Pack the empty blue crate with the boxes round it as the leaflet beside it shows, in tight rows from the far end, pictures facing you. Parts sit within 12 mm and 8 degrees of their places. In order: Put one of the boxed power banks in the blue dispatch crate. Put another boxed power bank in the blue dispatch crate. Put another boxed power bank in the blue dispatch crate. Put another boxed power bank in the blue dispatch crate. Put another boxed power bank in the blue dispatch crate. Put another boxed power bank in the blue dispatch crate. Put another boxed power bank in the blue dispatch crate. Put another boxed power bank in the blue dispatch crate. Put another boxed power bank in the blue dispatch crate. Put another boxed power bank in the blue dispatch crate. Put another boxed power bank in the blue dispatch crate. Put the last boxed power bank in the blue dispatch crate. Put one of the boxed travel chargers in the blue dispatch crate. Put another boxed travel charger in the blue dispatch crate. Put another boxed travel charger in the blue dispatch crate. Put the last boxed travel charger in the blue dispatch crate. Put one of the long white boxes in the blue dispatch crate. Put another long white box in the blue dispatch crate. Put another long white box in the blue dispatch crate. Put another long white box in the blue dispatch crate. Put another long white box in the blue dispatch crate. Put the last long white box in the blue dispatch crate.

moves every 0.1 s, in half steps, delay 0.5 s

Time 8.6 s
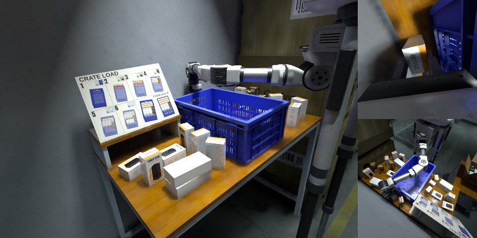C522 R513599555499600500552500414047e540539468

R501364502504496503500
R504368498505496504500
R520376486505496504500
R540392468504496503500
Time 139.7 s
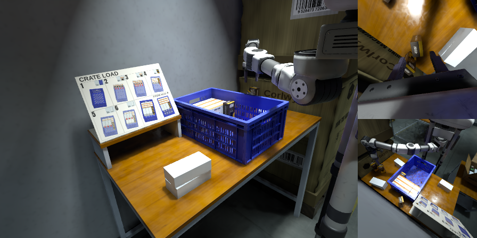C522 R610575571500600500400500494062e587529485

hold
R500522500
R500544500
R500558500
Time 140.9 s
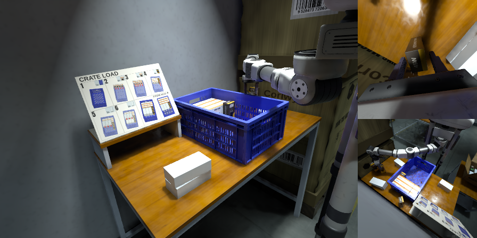C522 R611597572499600500400499502060e586539486

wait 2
R498474496
R495446489
R482418469
R473404447
R463394431
R463390427
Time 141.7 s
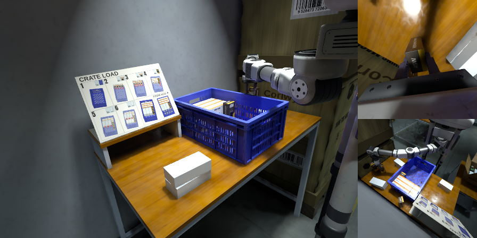C522 R611597572499600500400499502039e586539486

R462388425e423454459
R462388425
R462388425e440436448
R462390425499494498500e449422443
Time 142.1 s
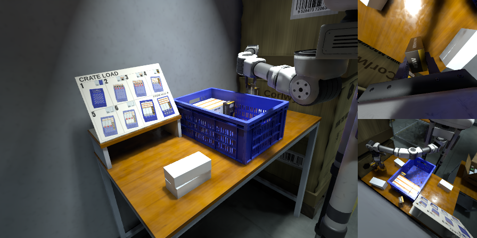C522 R607580565499600500400499502039e574532483

R464402426500462500500
R464418429503428501500
R463440431505408502500
R463460431505404502500
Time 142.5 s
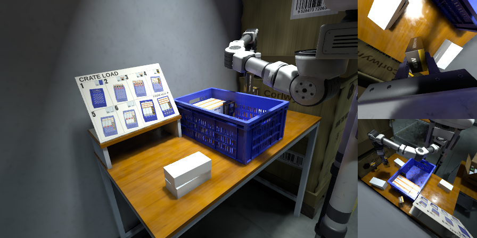C522 R599557550499600500400499502039e558522474

R465478431504404500500e450480438
R465490431506404499500
R464498433508404498500
R464498433508404498500
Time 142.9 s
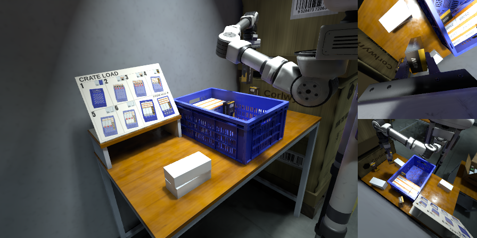C522 R591538535498600502405499469039e547508462

R465498431507404496500e462480425
R463502431509406495500e461494428
R463514431509406495500e456516432
R464532433509408495500e460518431
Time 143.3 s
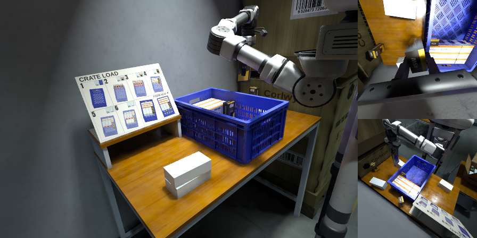C522 R584535521495600505446502416039e537502449

R472568449509418495500e467520440
R485600470507434496500
R494622488504462498500
R498630496502486499500
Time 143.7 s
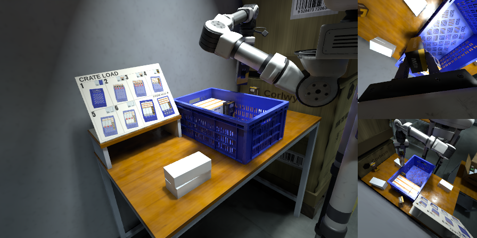C522 R576535507493599509511509401039e528498433

R500634500
R500632500
R500616500
R502592499
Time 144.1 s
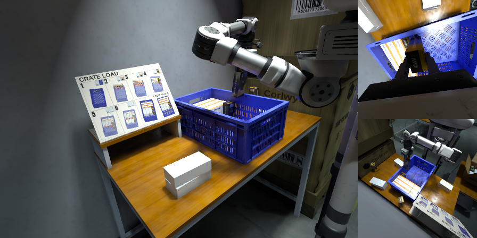C522 R571551497491599510560514421039e521503421

R502554499
R500522500
R500504500
hold
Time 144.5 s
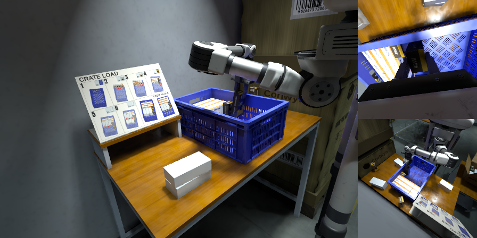C522 R571579497491599510562514423039e517513423

hold
R496508513
R490518525
R490522530499500498500
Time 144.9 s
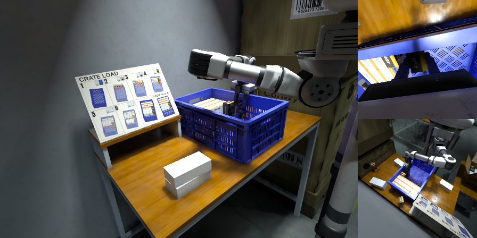C522 R571589497491599511562514423039e516519425

R494518523499500498510
R497510513500500500505
hold
hold
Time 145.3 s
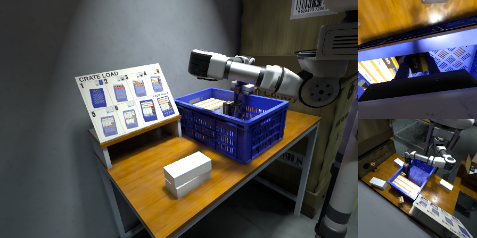C522 R570590499491599510562514423039e516519425

hold
hold
hold
hold
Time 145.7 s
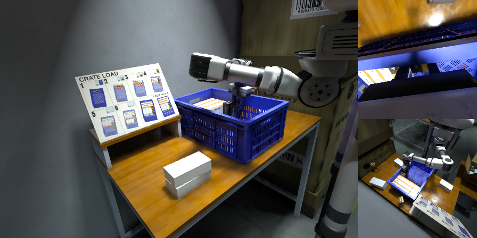C522 R569594503491599510562513423039e517522428

hold
hold
R501478497
R503456496
R504442494
